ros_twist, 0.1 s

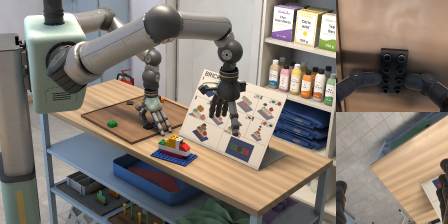R 549 -301 1143, 0 0 -100, 0 100 0, 126, tips 0 -75 145, 23 74 147, 0 74 147, -23 74 147. L 457 302 868, 0 0 -100, -49 87 0, 26, tips 0 23 128, 23 -91 138, 0 -20 129, -23 -91 138. Base. Camera -65 -1720 1835, 26 88 -39, 96 -28 1

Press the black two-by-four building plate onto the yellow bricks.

right_twist: {linear: {x: 0.000, y: 0.000, z: 0.000}, angular: {x: 0.00, y: 0.00, z: 0.00}}
right_gripper: {position: 0.126}
right_thumb: {thumb_x: 0.000, thumb_y: 0.000, thumb_z: 0.000}
right_index: {index_x: 0.000, index_y: 0.000, index_z: 0.000}
right_middle: {middle_x: 0.000, middle_y: 0.000, middle_z: 0.000}
right_ring: {ring_x: 0.000, ring_y: 0.000, ring_z: 0.000}
left_twist: {linear: {x: 0.000, y: 0.000, z: 0.000}, angular: {x: 0.00, y: 0.00, z: 0.00}}
left_gripper: {position: 0.011}
left_thumb: {thumb_x: 0.000, thumb_y: 0.000, thumb_z: 0.000}
left_index: {index_x: 0.000, index_y: 0.032, index_z: 0.019}
left_middle: {middle_x: 0.000, middle_y: 0.000, middle_z: 0.000}
left_ring: {ring_x: 0.000, ring_y: 0.024, ring_z: 0.014}
cmd_vel: {linear: {x: 0.000, y: 0.000}, angular: {z: 0.00}}
